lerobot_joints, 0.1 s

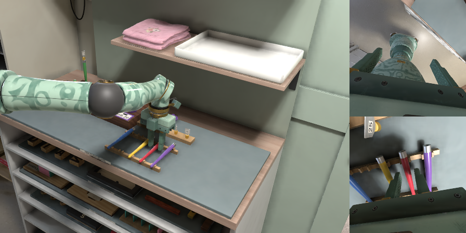R joints 67 92 -79 77 124 -92 -144, 325 -647 903, -8 4 -100, -41 -91 0, 30. L joints 132 13 -87 100 164 -116 128, 349 -2 1213, 0 0 -100, 0 -100 0, 110. Torso joints 325. Base. Camera -634 -789 1609, 85 7 -52, 11 -99 5
{"right_j1.pos": 67.3, "right_j2.pos": 91.9, "right_j3.pos": -79.0, "right_j4.pos": 77.3, "right_j5.pos": 123.5, "right_j6.pos": -91.6, "right_j7.pos": -144.2, "right_grip.pos": 27, "left_j1.pos": 132.2, "left_j2.pos": 13.1, "left_j3.pos": -86.7, "left_j4.pos": 100.0, "left_j5.pos": 164.0, "left_j6.pos": -115.9, "left_j7.pos": 128.0, "left_grip.pos": 100, "t1.pos": 324.6, "forward.pos": 0.0, "left.pos": 0.0, "turn_left.pos": 0.0}

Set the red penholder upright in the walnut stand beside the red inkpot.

{"right_j1.pos": 66.9, "right_j2.pos": 89.4, "right_j3.pos": -79.0, "right_j4.pos": 74.1, "right_j5.pos": 122.8, "right_j6.pos": -90.8, "right_j7.pos": -145.4, "right_grip.pos": 27, "left_j1.pos": 132.2, "left_j2.pos": 13.1, "left_j3.pos": -86.7, "left_j4.pos": 100.0, "left_j5.pos": 164.0, "left_j6.pos": -115.9, "left_j7.pos": 128.0, "left_grip.pos": 100, "t1.pos": 324.7, "forward.pos": -0.1, "left.pos": -0.1, "turn_left.pos": 0.0}
